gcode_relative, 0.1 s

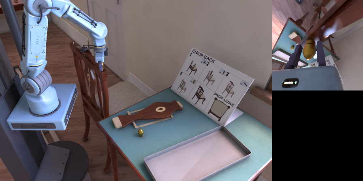R 365 163 982, 0 -1 -100, -8 100 -1, 44. Base. Camera 568 -906 1645, -1 78 -62, 100 1 0

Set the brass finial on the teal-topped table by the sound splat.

G91 G1 X3.1 Y-2.0 Z0.2 A-0.1 B0.1 C-12.0 S44.4
